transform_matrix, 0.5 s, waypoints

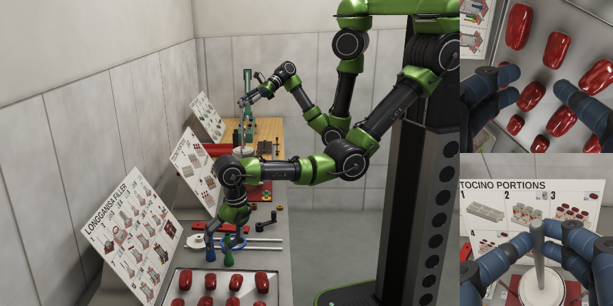R 482 -371 1198, 85 -16 -50, -17 -99 2, 4, tips 0 -10 144, 12 11 146, -12 11 146. L 726 221 937, 48 0 -88, -88 0 -48, 29, tips 0 24 146, 12 -22 147, -12 -22 147. Base. Camera 871 1117 1567, -20 -91 -36, -97 23 -5
right matrix: 0.493 -0.171 0.853 0.482 -0.066 -0.985 -0.159 -0.371 0.867 0.022 -0.497 1.198; gripper: 0.004; thumb: 0.000 -0.010 0.144; index: 0.012 0.011 0.146; middle: -0.012 0.011 0.146
left matrix: 0.000 -0.879 0.477 0.726 -1.000 0.000 0.001 0.221 -0.001 -0.477 -0.879 0.937; gripper: 0.029; thumb: 0.000 0.024 0.146; index: 0.012 -0.022 0.147; middle: -0.012 -0.022 0.147
base: 0.000 0.000 0.000

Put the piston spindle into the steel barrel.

right matrix: 0.493 -0.171 0.853 0.482 -0.065 -0.985 -0.160 -0.371 0.868 0.023 -0.496 1.184; gripper: 0.000; thumb: 0.000 0.010 0.134; index: 0.012 -0.006 0.138; middle: -0.012 -0.009 0.136
left matrix: 0.000 -0.878 0.478 0.726 -1.000 0.000 0.001 0.221 -0.001 -0.478 -0.878 0.937; index: 0.012 -0.023 0.147; middle: -0.012 -0.023 0.147
